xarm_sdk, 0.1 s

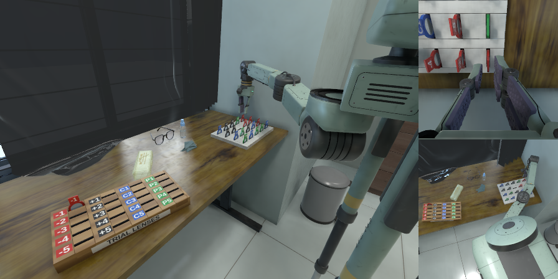R 683 -543 90, 0 0 -100, 99 -11 0, 18. Base. Camera 237 523 451, 49 -75 -44, -83 -55 2
arm.set_servo_cartesian([683.2, -543.2, 89.5, 179.8, -0.2, 83.7])
arm.set_gripper_position(127)
base.move(0.0, 0.0, 0.0)

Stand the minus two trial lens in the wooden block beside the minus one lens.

arm.set_servo_cartesian([683.2, -543.2, 82.5, 179.8, -0.1, 83.6])
